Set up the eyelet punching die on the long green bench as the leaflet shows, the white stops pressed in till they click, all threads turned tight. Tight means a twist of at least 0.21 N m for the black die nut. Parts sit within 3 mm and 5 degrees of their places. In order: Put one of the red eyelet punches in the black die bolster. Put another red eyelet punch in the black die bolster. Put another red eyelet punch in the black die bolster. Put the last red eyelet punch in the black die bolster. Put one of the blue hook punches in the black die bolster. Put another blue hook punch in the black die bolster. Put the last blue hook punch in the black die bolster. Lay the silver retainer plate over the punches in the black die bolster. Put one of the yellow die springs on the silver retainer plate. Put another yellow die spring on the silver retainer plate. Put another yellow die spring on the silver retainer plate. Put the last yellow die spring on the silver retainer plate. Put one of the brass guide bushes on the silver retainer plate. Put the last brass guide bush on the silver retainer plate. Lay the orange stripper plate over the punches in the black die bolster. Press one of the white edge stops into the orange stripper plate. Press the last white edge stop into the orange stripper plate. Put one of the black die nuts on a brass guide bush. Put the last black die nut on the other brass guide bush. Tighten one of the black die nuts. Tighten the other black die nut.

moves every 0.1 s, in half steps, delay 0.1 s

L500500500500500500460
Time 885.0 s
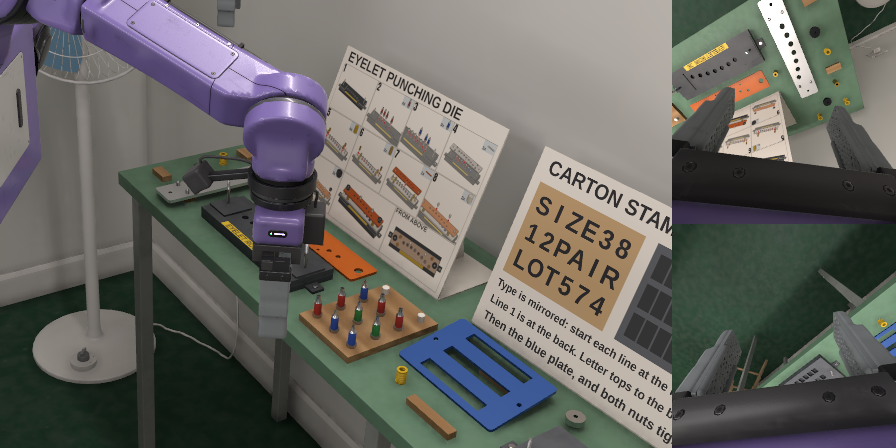C529 R496656477500600500501500600094e421581510 L464641678500600500502500600094e408576615

L503504493500502500460
L507510484500504500460
L516524462500510500478
L526538439500516500500e495502480
L536552417500522500500e488500481
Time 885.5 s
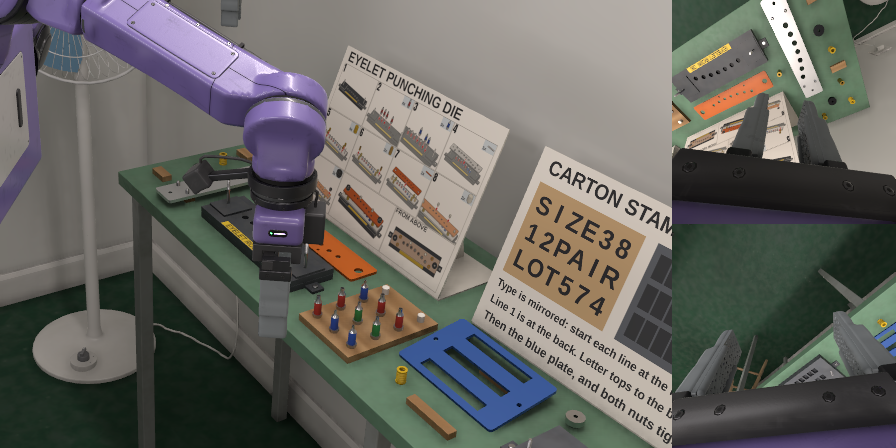C529 R496656477500600500501500600094e421581510 L466645673500600500507500600032e408577613

L542558404500524500500e482496490
L543564395500526500500e486496500
L547564393500528500500e488492515
L546566392498528501500e496492528
L547564393499528498500e507496531
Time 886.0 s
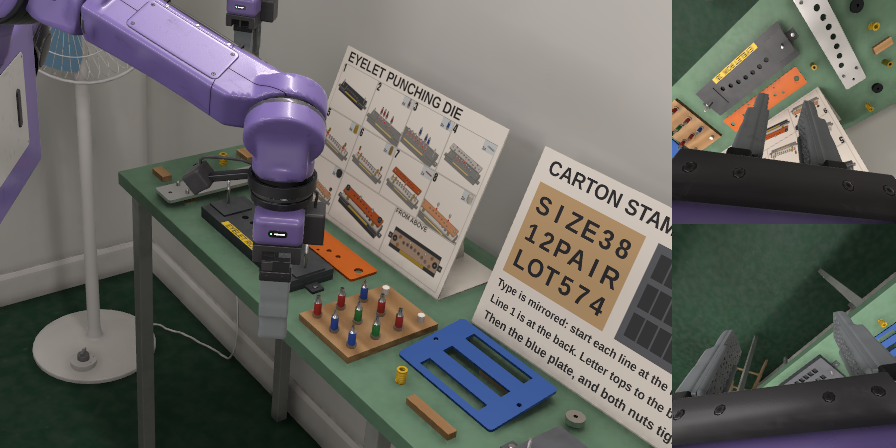C529 R496656477500600500501500600094e421581510 L476659651500600501526500597032e406576613

L547566393499528498500e520502525
L547564393499528498500e532508513
L547566393497528499500e543514513
L547566393497528499500e551518513
L547566393499528498500e555526509
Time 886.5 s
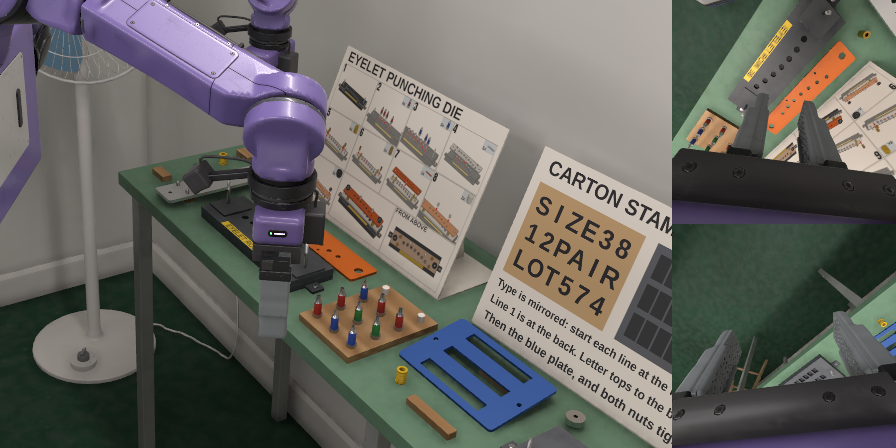C529 R496656477500600500501500600094e421581510 L486673628500600500546500589032e413578617

L547566393500526500500e559534496
L547566393500526500500e564540493
L547566393499526498500e565546488
L547566393499528498500e567552491
L547566393499528498500e566560485
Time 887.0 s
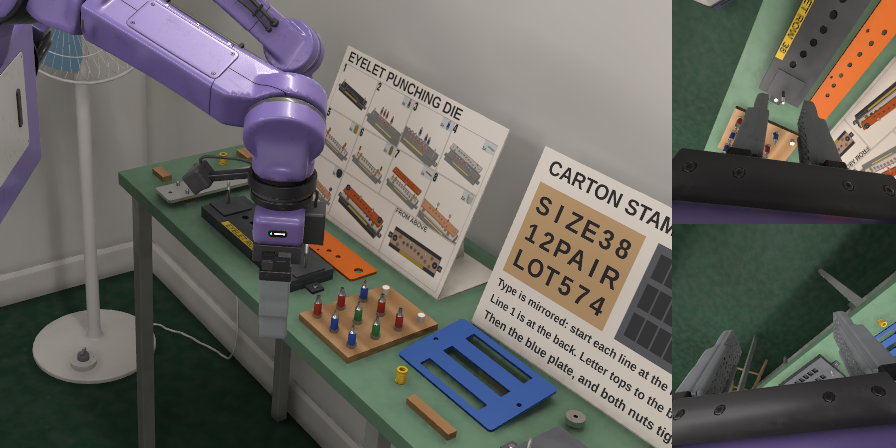C529 R496656477500600500501500600094e421581510 L496687605500600500563500578032e427586615

L547566393497528499500e569568486
L547566393499528498500e568576484
L546564396500526500500e566584485
L543562403500526500500e560588484
L535552424499520498500e549578484
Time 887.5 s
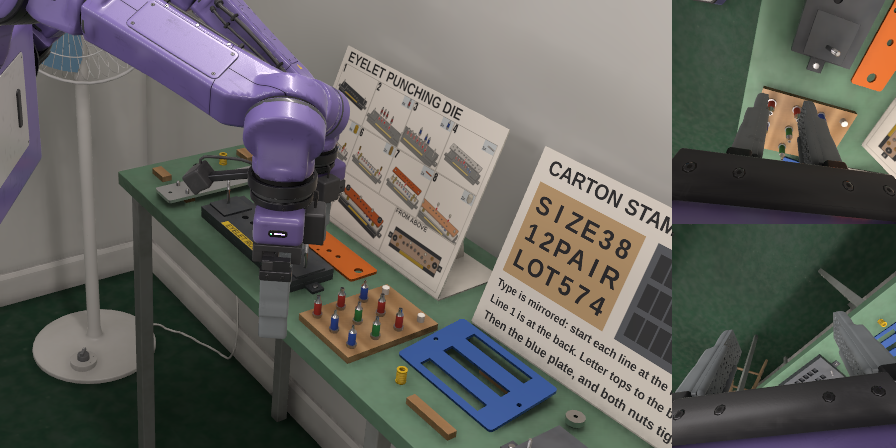C529 R496656477500600500501500600094e421581510 L505700584499600500576500565032e438599613

L524542448499516498500e531558490
L514526473e517534497
hold
hold
hold
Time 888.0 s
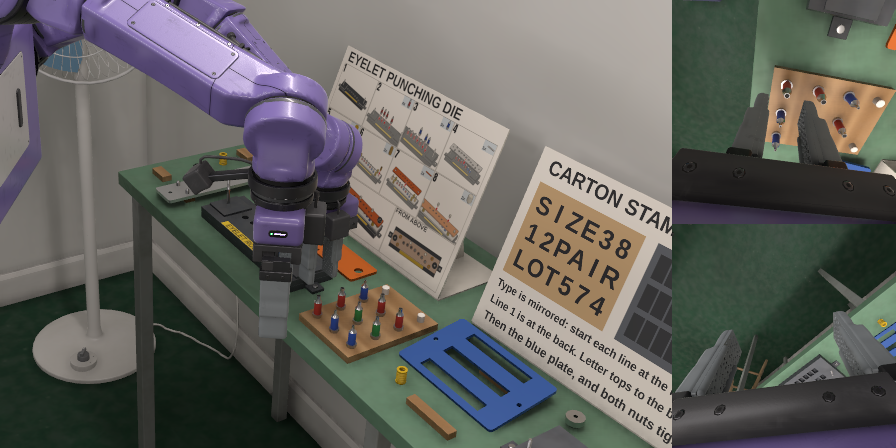C529 R496656477500600500501500600094e421581510 L509707574500600500581500558032e445611611

hold
hold
L501500502
hold
L501500502
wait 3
L501508502
L501518502
L503538501
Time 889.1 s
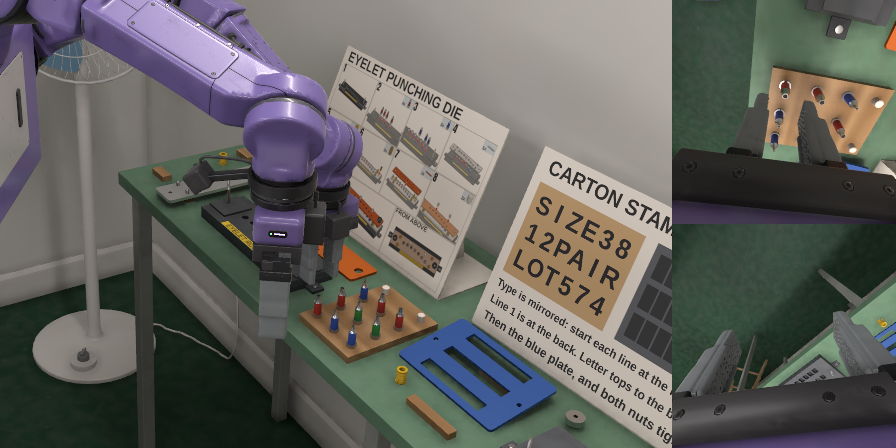C529 R496656477500600500501500600094e421581510 L509708575500600500581500558032e446612611

L502552499e514534500
L502562499e519542505
L502560499e518542506
L503548501
L502534499
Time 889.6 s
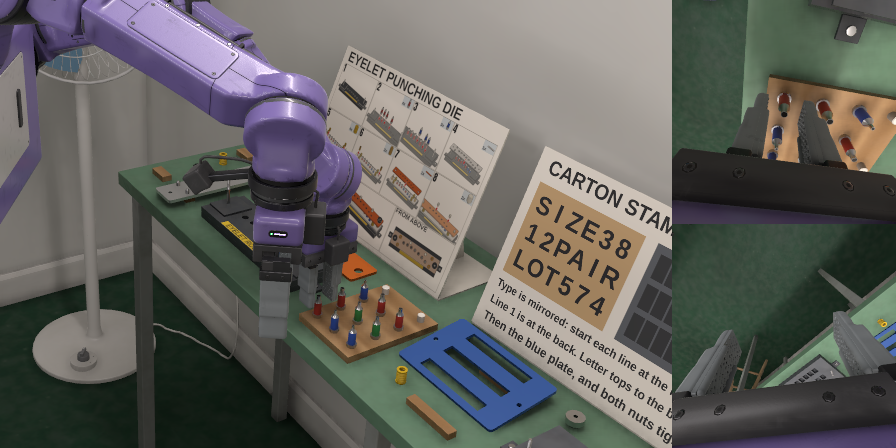C529 R496656477500600500501500600094e421581510 L510719575500600500581500558032e448618611

L500518500
hold
hold
hold
L500498500500500500475
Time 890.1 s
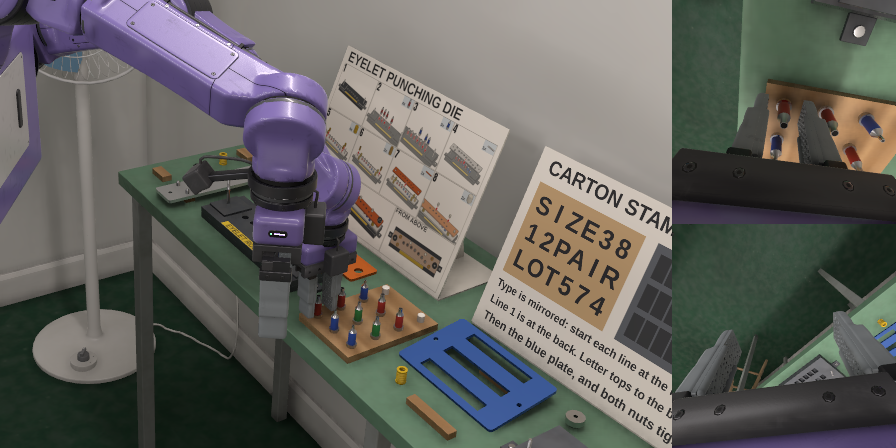C529 R496656477500600500501500600094e421581510 L510722575500600500581500558032e449621611

hold
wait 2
L500498500
L500486500
L500470500
L499438503
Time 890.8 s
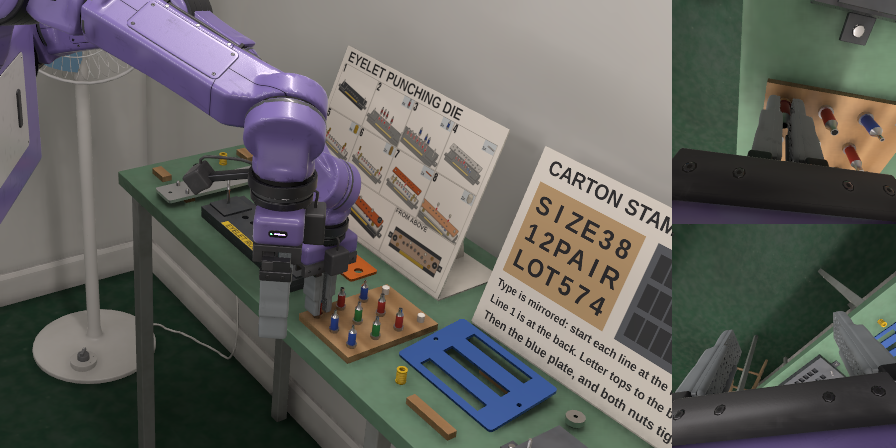C529 R496656477500600500501500600094e421581510 L510722575500600500581500558011e449621611

L495414510
L483400534
L470410561
L456438593
L447468613
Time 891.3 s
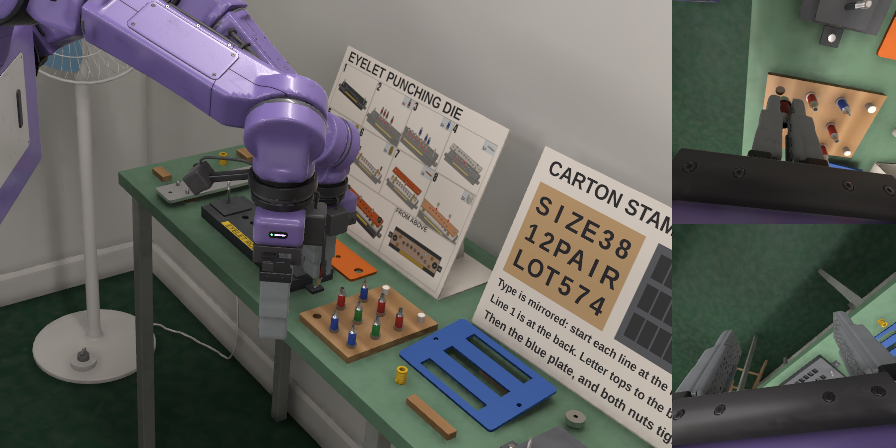C529 R496656476500600500501500600094e421581510 L508705579501600500581500558011e445607616

L442490623
L440498624
L441500626
L440502624
L440502624
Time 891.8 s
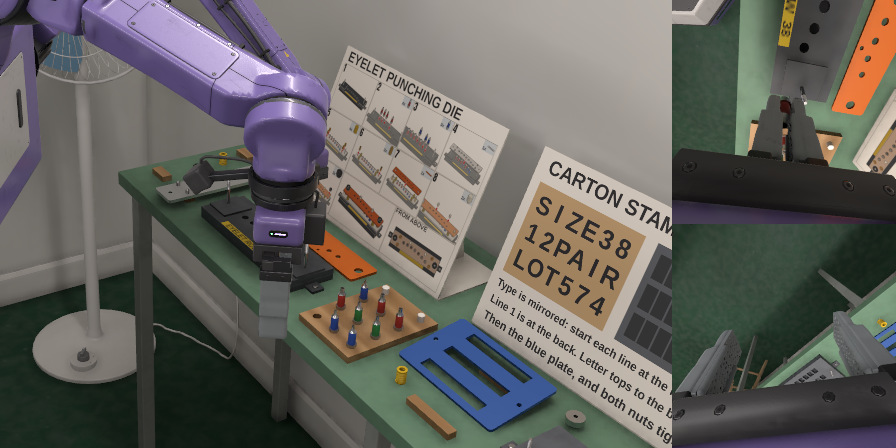C529 R496656477500600500501500600094e421581510 L495701607500600500581500558011e435591635

L439502625
L441500626
L442502623
L447508615
L452518600
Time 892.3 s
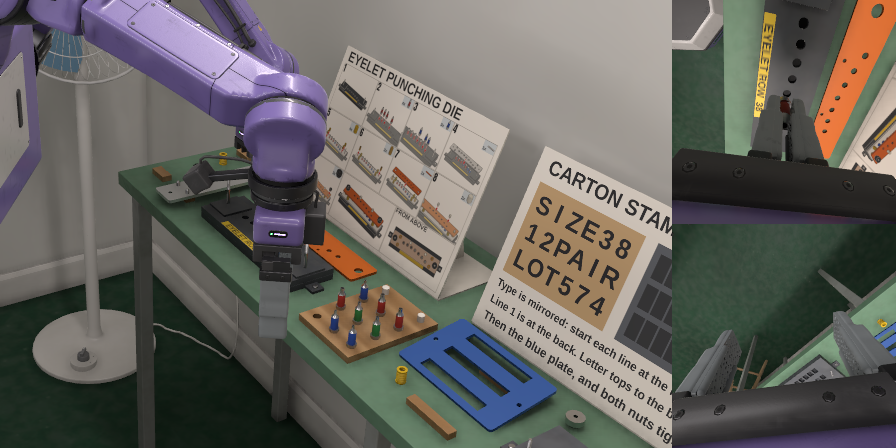C529 R496656477500600500501500600094e421581510 L483701631500600499581500558011e426587648

L468528569
L483532537
L494524513
hold
hold
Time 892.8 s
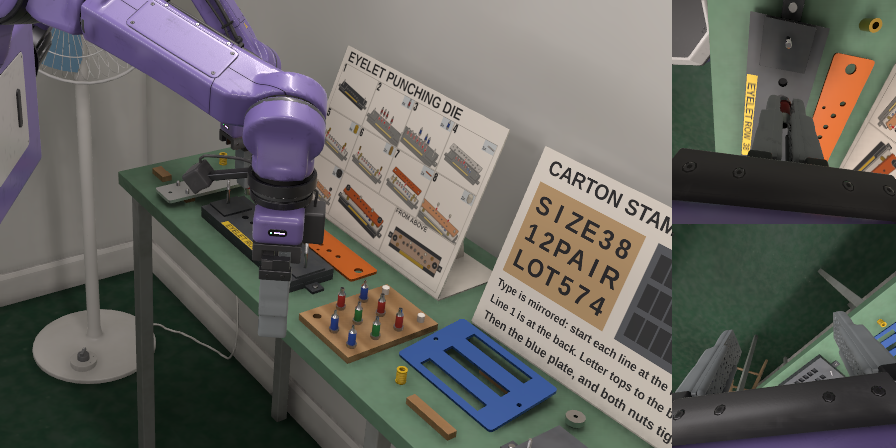C529 R496656477500600500501500600094e421581510 L477706645500600500581500558011e424587656

hold
hold
hold
hold
L499500498
L499500498
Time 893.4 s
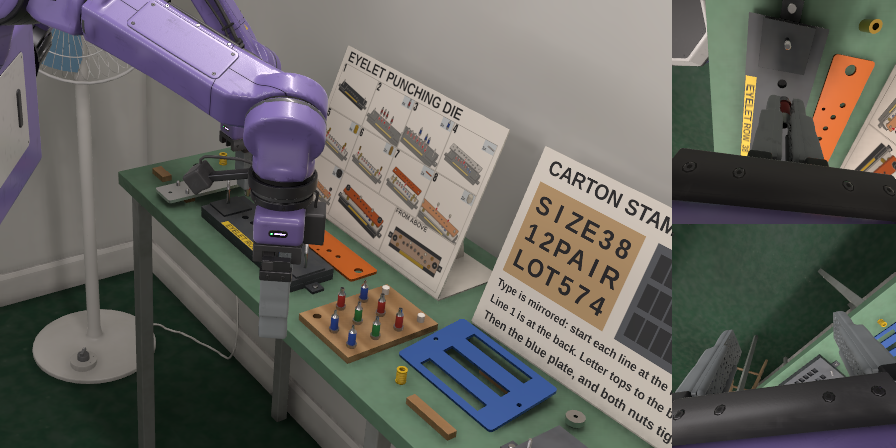C529 R496656477500600500501500600094e421581510 L477706645500600500581500558011e424587655

L499500498
hold
hold
L497512499
L496526500
L496546500
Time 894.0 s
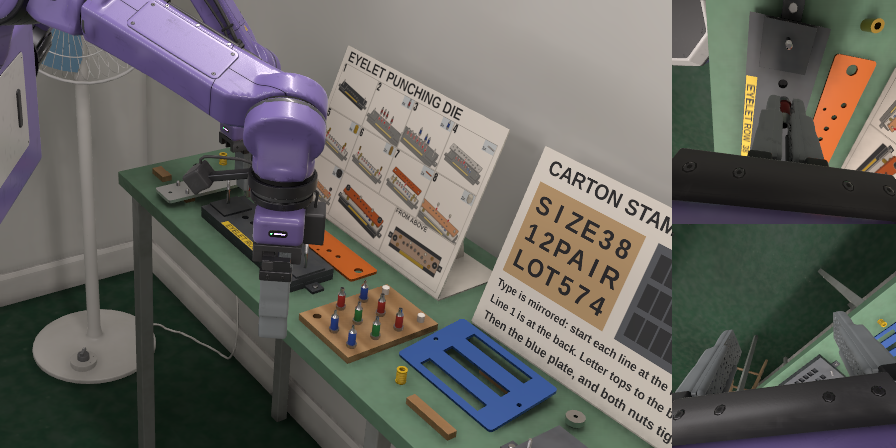C529 R496656477500600500501500600094e421581510 L476708645500600500581500558011e425588655

L498556501
L500554500
L499542498
L499530498
L497522499
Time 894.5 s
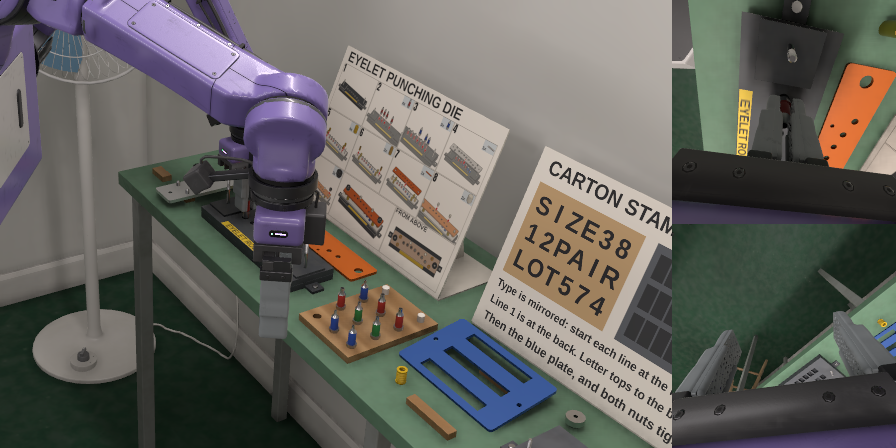C529 R496656477500600500501500600094e421581510 L476718645499600500581500558011e431593654

L500514500
hold
L500502500
hold
hold
L500502500500500500515
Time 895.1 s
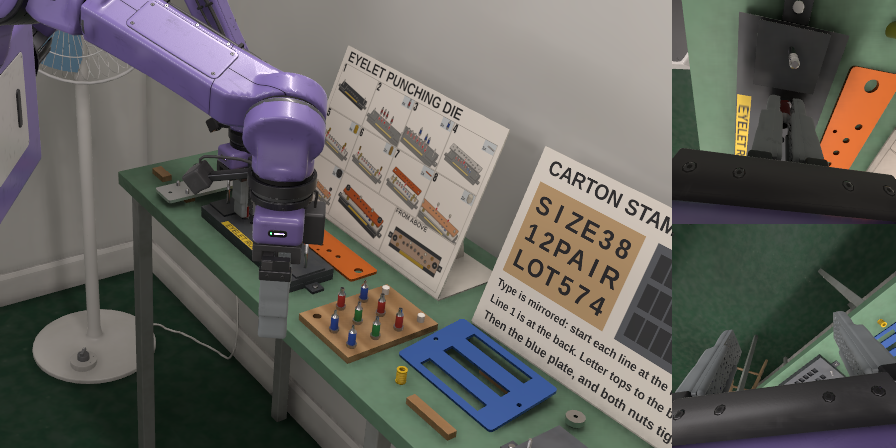C529 R495656477500600500501500600094e421581510 L476720645500600500581500558011e432594654

hold
hold
hold
hold
hold
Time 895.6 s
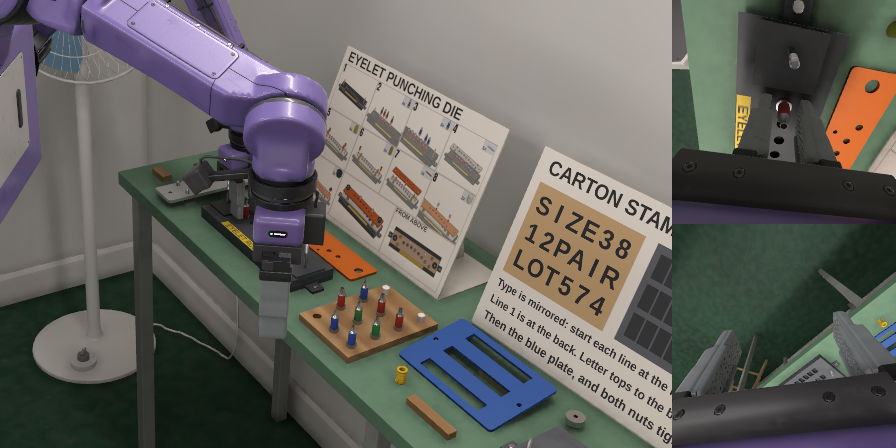C529 R496656477500600500501500600094e421581510 L476720645500600500581500558026e433594654

L500494500
L500484500
L500466500e477482512
L500444500
L500424500
L498416501
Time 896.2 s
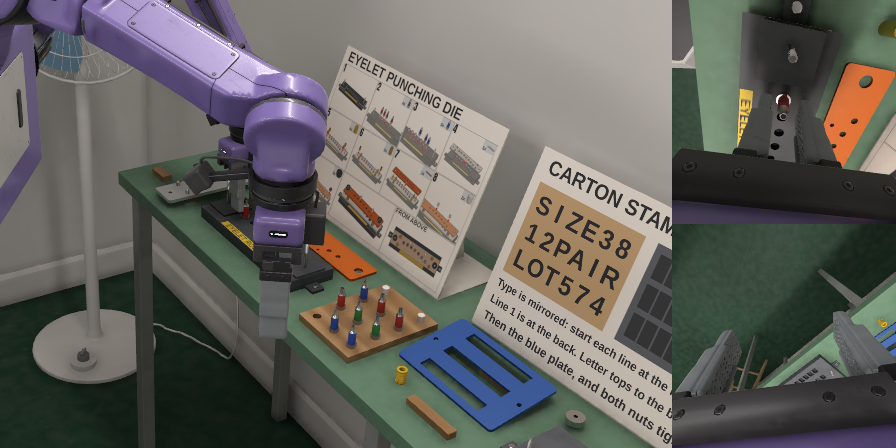C529 R496656477500600500501500600094e421581510 L476716645500600500581500558026e429592655

L498424501
L500444500
L500466500
hold
hold
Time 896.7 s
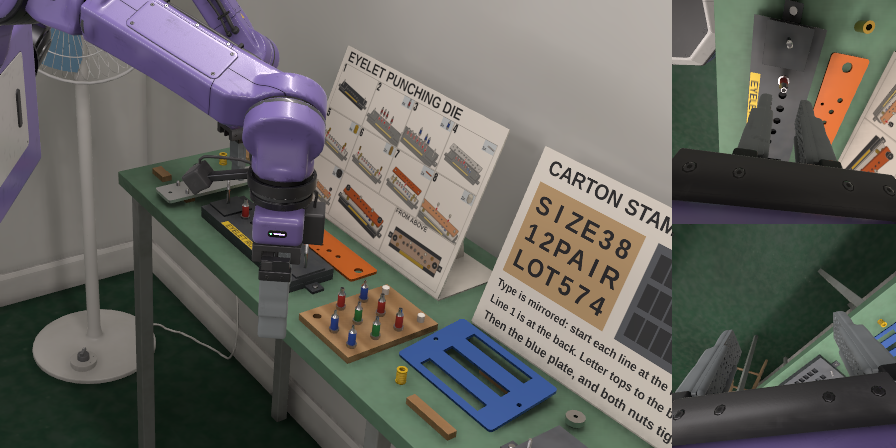C529 R496656477500600500501500600094e421581510 L476701645500600500581500558026e419585656

hold
B500500501
B503500508
B509500522
R502500503 B516501539
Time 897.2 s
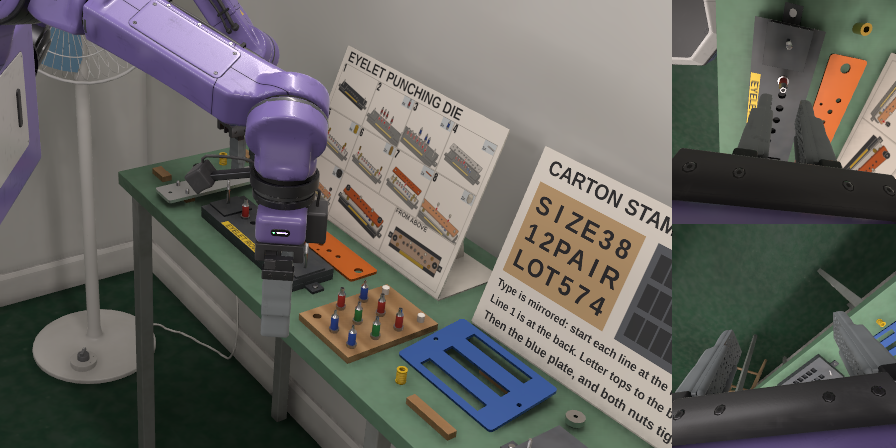C529 R498656479500600500499500600094e424581511 L475700647500600500580500560026e419585658

L502504503 B522501554
R507502507 B526502565
R503500505 L500502504 B529502572
B530502575
B529502572
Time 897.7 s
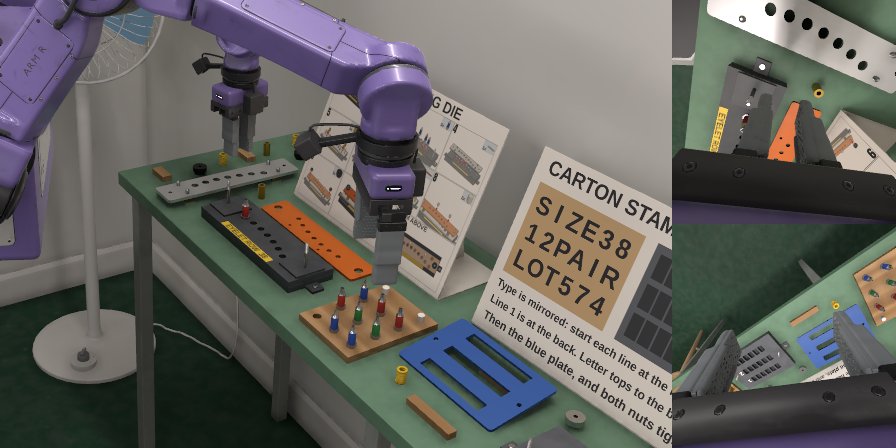C529 R529656514500600500476500597094e449581527 L468701672500600500564500577026e410585669

B527502568
B524502560
B519501547
B513501532
R497498495 B506500515
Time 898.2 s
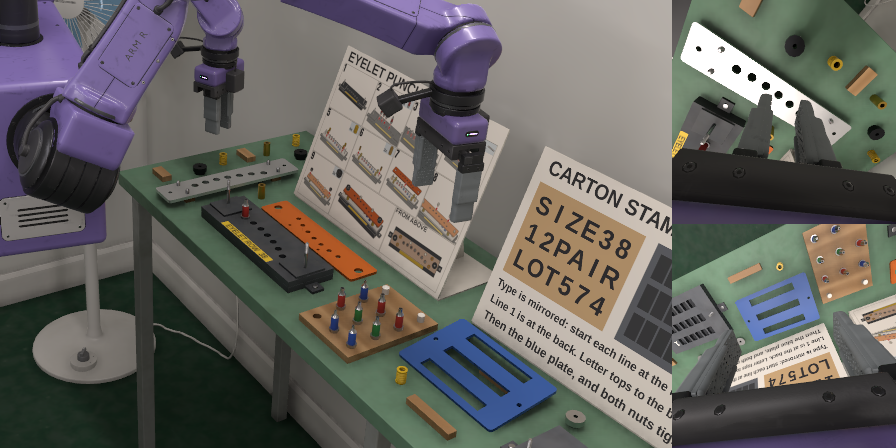C529 R548656549500600500458500591094e466581545 L457701692500600500548500588026e401585677

R496498490 L500496493
hold
L501498497
hold
hold
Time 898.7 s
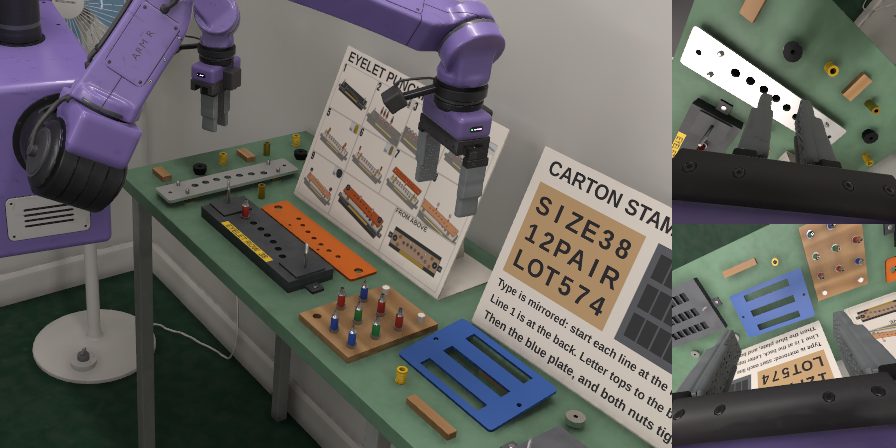C529 R548656548500600500457500590094e467581546 L457700691500600500548500588026e401585677

hold
hold
hold
hold
L500500500
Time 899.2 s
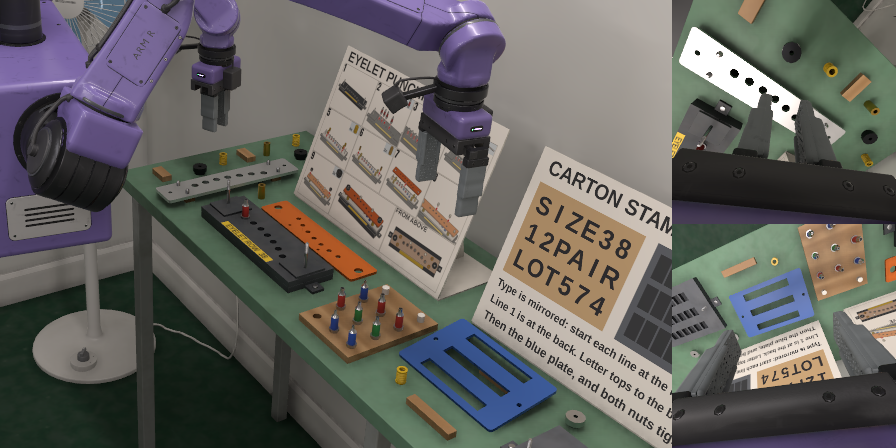C529 R548656549500600500457500590094e467581546 L457700691500600500548500588026e401585677

hold
R500500500500500500460
R495506503500496500460
R489516509500492500460
R479536523500482500478
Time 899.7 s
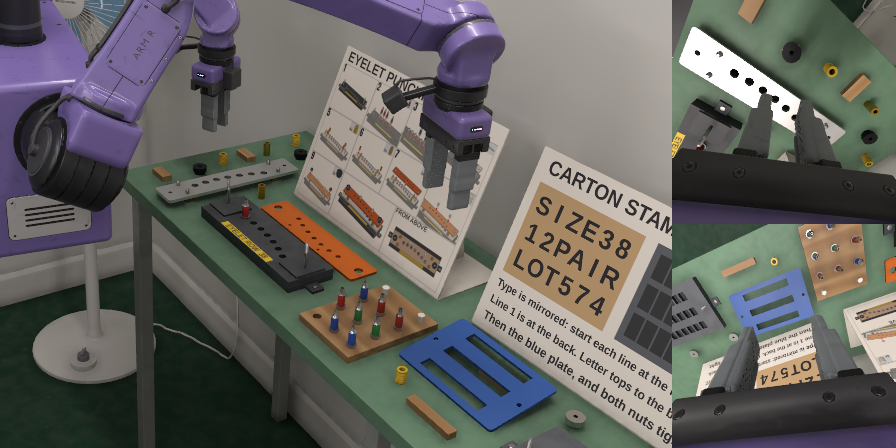C529 R548656549500600500456500590041e467581546 L457700691500600500548500588026e401585677

R468554536500474500500
R457570548500464500500
R451580554500460500500
R449584555500456500500
R448586556500456500500
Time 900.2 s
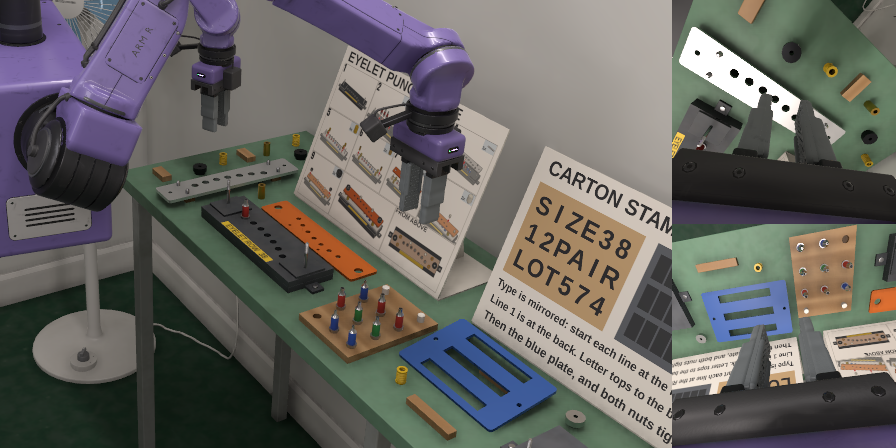C529 R540670558500600500437500578032e464581549 L457700691500600500548500588026e401585677

R448584556500456500500
R448586556500458500500e500512526
R448586556500458500500e503514528
R448586556500458500500e509518530
R450584557500456500500e512518528
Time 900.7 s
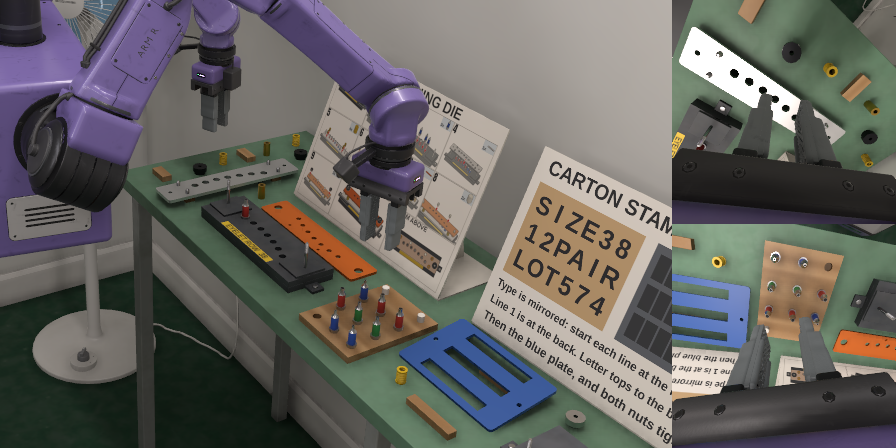C529 R528690571500600500414500551032e464583555 L457700691500600500548500588026e401585677

R449586555500456500500e517524527
R457586548502458499500e523528526
R463586539501460502500
R477570524501468502500
R489552512500478500500
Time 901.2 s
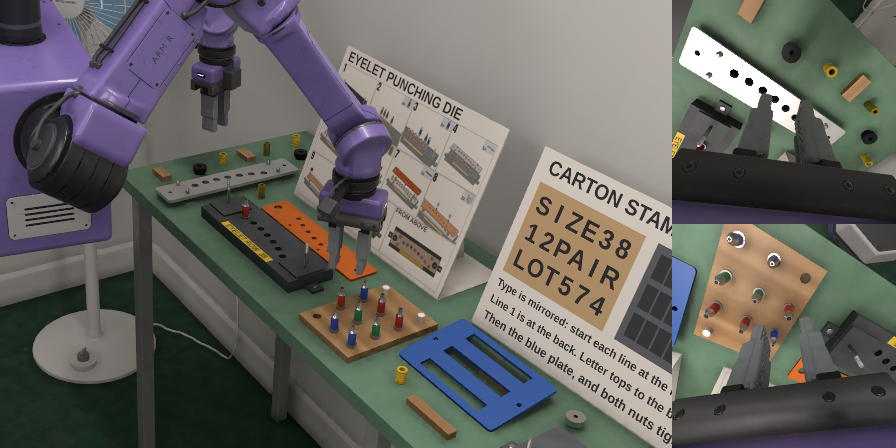C529 R519709581500600499402500522032e469589561 L457700692500600500548500588026e401585677

R498530504502488499500
hold
hold
hold
R500508500
R501518497
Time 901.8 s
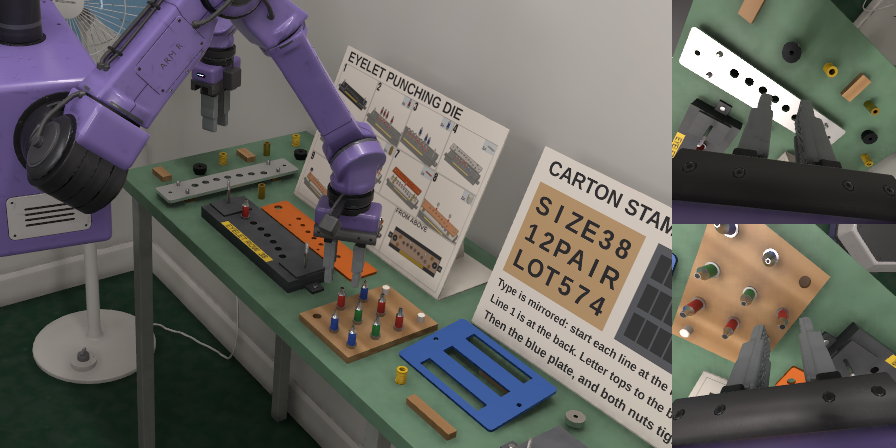C529 R518713581500600500401500516032e471591561 L457700691500600500548500588026e401585677

R501536497
R501546497
R502546499
R500534500
R500518500
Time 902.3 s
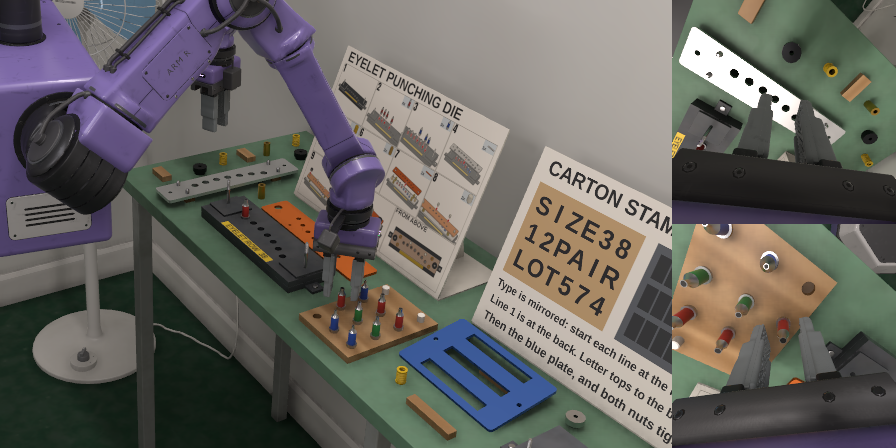C529 R519721581500600500401500516032e476596563 L457700691500600500548500588026e401585677

hold
hold
hold
R500500500500500500475
hold
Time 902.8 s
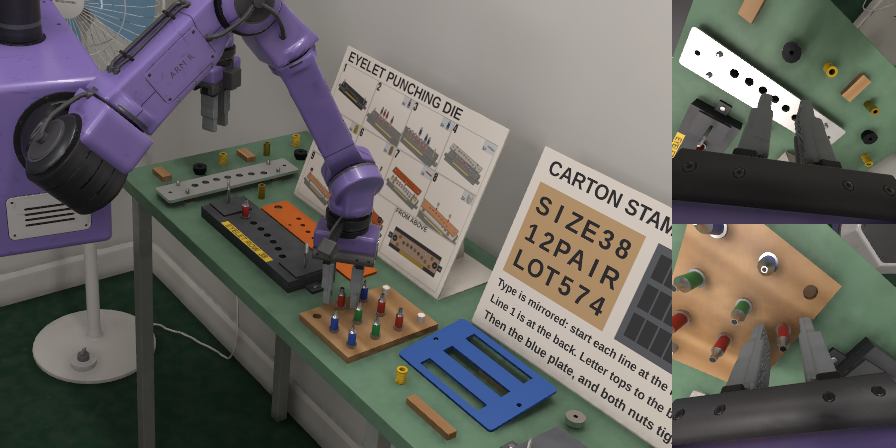C529 R518722581500600500401500517031e476597563 L457700691500600500548500588026e401585677

hold
hold
R500494500
R500482500
R500458500
R498430501
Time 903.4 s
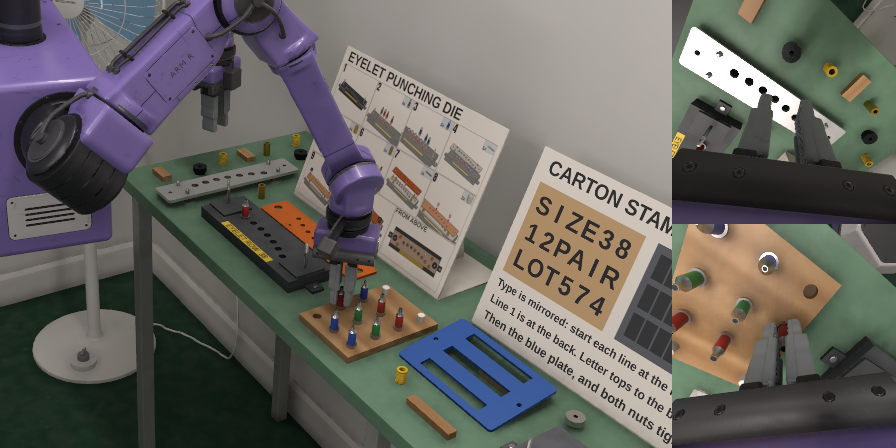C529 R519720581500600500401500517011e475595562 L457700691500600500548500588026e401585677

R491410512500496500500
R478406530500490500500
R464422555498482501500e449462489
R448450579498472501500e466476495
R438476597498464501500e486492500
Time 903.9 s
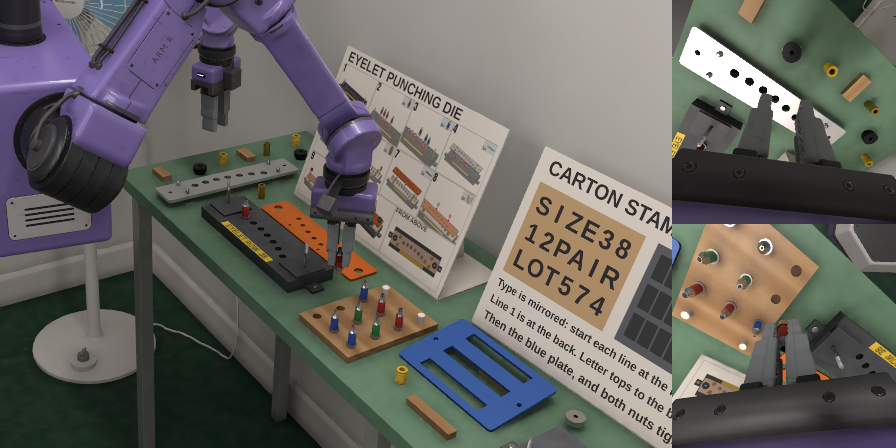C529 R516704585501600500401501512011e466587560 L457700691500600500548500588026e401585677

R431492606501462502500e495502508
R431498609503462501500e501510513
R428500608503462501500e506514517
R428500608500462500500e516520518
R428500608500462500500e517526524
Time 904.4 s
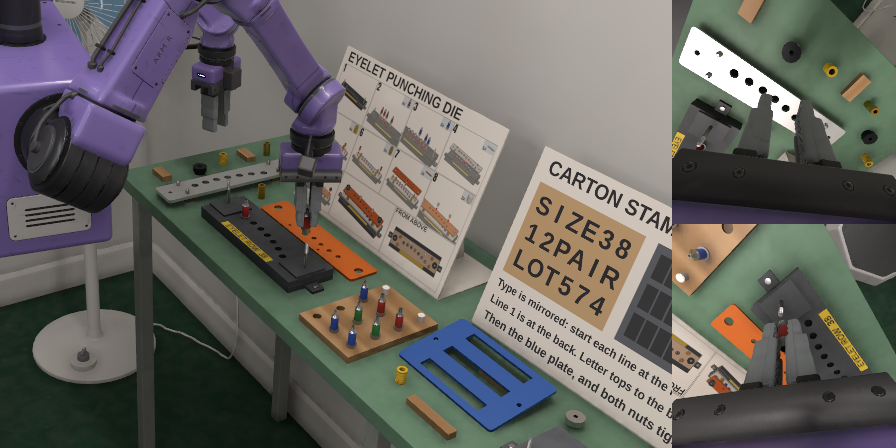C529 R500701610500600500402500481011e464588563 L457700691500600500548500588026e401585677

R429500610501462502500e523532526
R429500610503460501500e527540528
R432504603503462501500e532548529
R439514592502462499500e533556534 L500500500
R454522571500468500500e531556530
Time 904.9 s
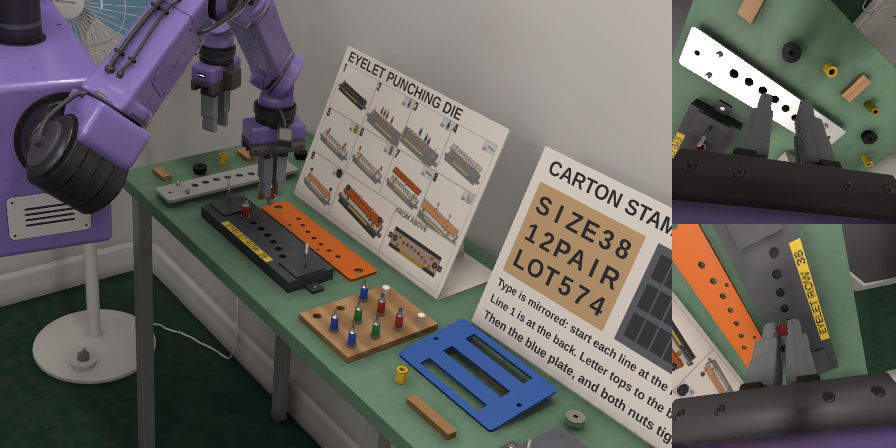C529 R484702633500600500411500454011e470597569 L457700692500600500548500588026e401585677

R474530542500476500500e527546521
R490528518501486502500e518530510
Re511514503
R499506498
hold
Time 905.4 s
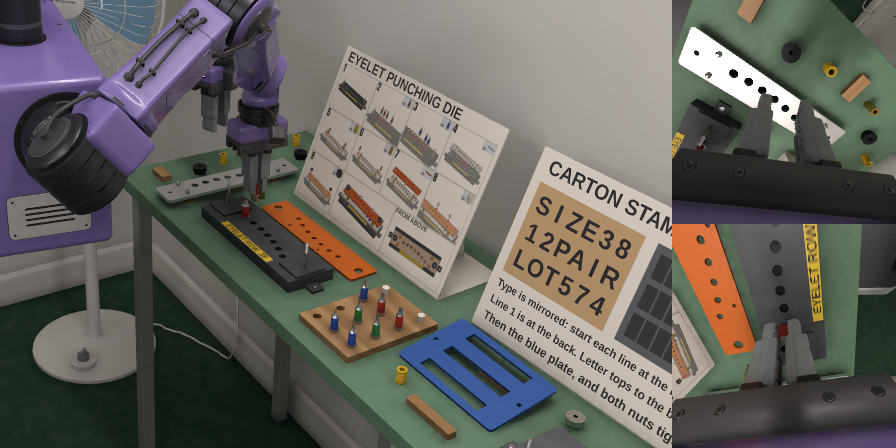C529 R480707641500600500419500442011e474603572 L457701692500600500548500588026e401585677

hold
hold
R500514500
R500528500e510520505
R500546500e520534509
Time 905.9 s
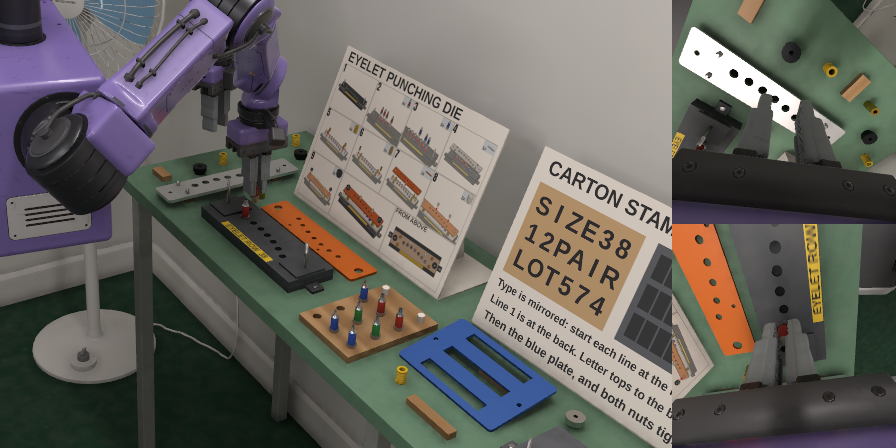C529 R480708640500600500419500442011e474604573 L457700691500600500548500588026e401585677

R500556500e521538508
R500552500e518536510
R500542500e514530508
R500528500e512524504
R500522500e512520500
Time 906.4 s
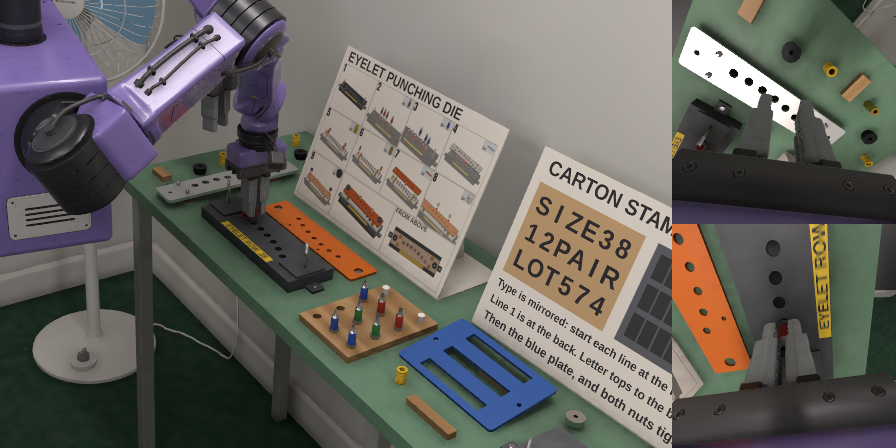C529 R480718640500600500419499442011e478612574 L457700692500600500548500588026e401585677

R500516500e507514500
Re504506500
hold
hold
hold
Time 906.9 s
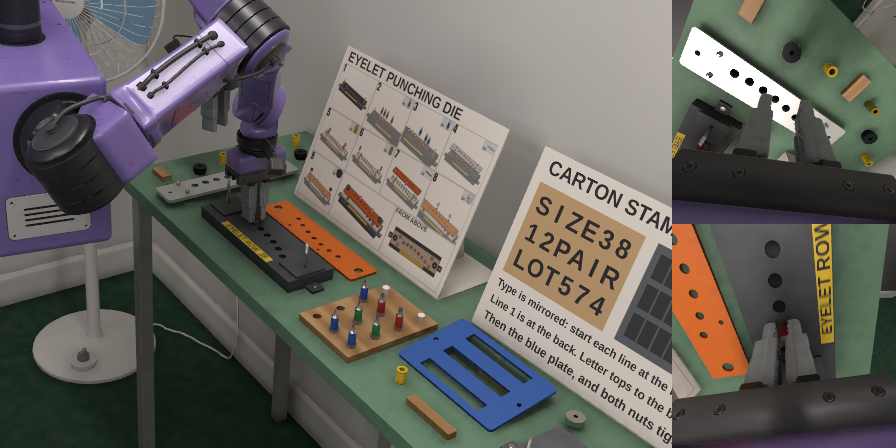C529 R480720640500600500419500442011e479613574 L457700691500600500548500588026e401585677

R500502500500500500515
hold
hold
hold
R499498498
R499488498
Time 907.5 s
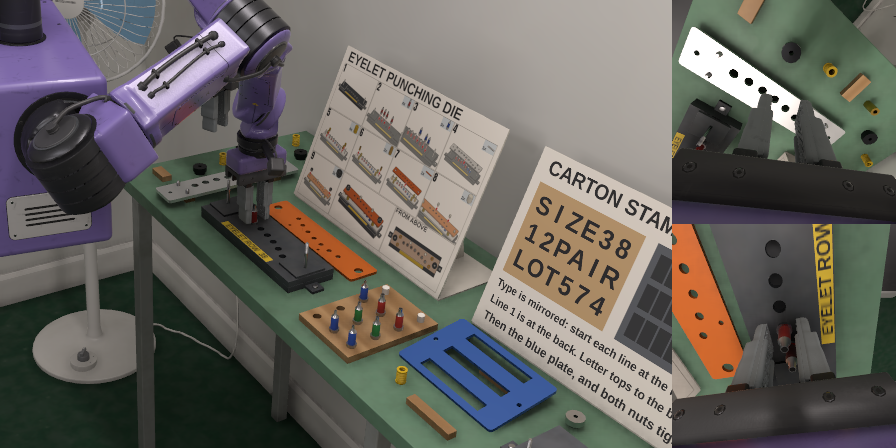C529 R480720640500600500419500442026e479614574 L457701692500600500548500588026e401585677

R501472497
R510444489
R524424474
R547428447
R566450424500500500506
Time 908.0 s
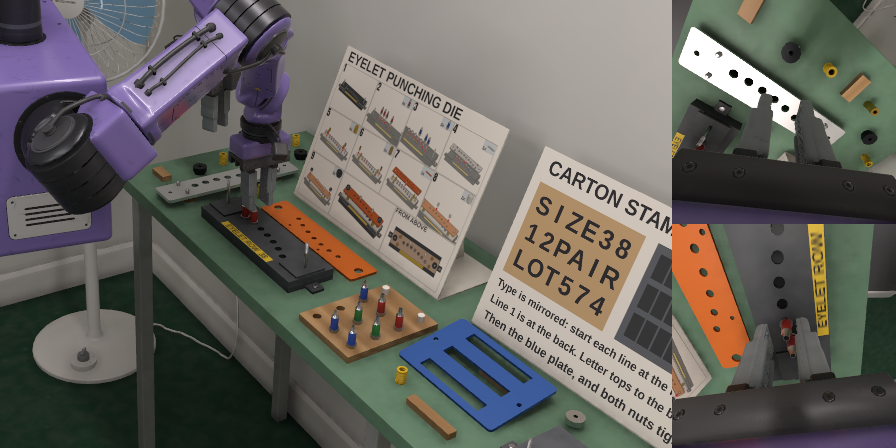C529 R483709637500600500419500442026e480606568 L457701692500600500548500588026e401585677

R581476407e541474414
R587490401e544486412
R589498398e541494411
R588500399e533496413
R588500399e529500414
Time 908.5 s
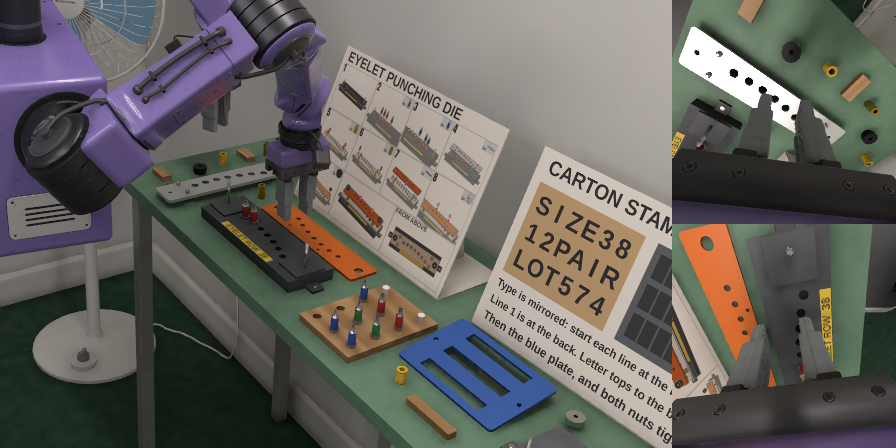C529 R500706618500600501419500442032e487602552 L457701692500600500548500588026e401585677

R588500399e526504416
R589500398e523506415
R589500398e519510417
R589500400e516514420
R587502401e513518426
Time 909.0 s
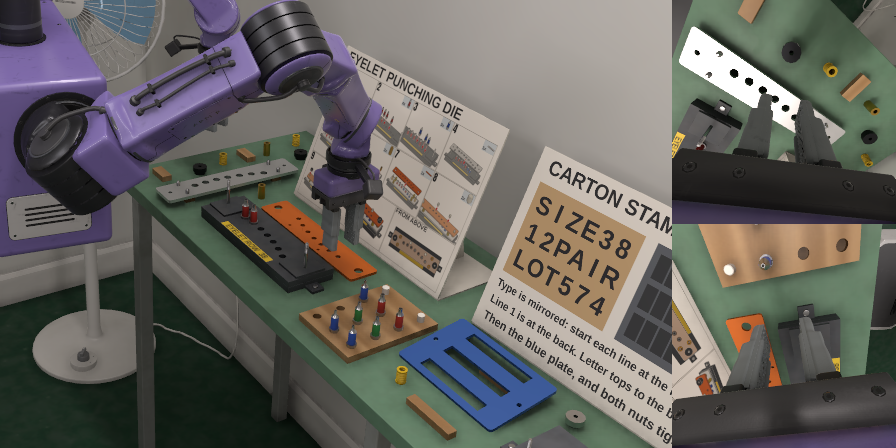C529 R519706596500600501419500442032e493603534 L457700692500600500548500588026e401585677

R580512408e513524438
R568524420e513528452
R545534447e512526474
R524536474e512522493
R506526494
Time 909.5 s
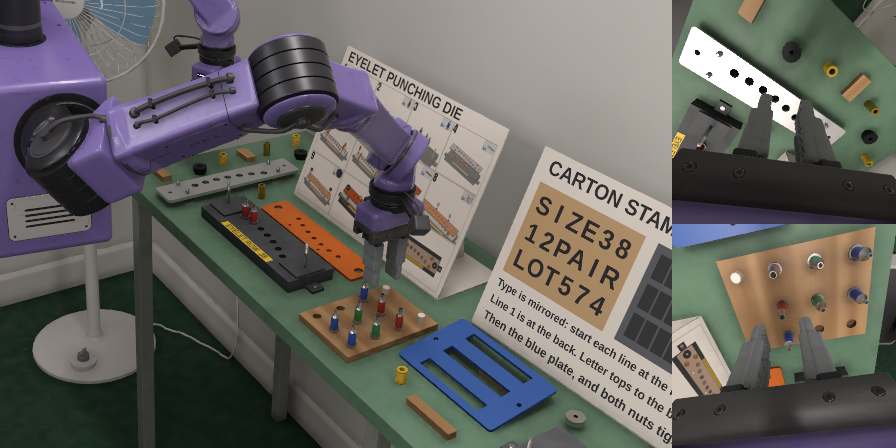C529 R534710579500600500419500442032e496608520 L457700691500600500548500588026e401585677

hold
hold
hold
hold
R500508500
R502520499
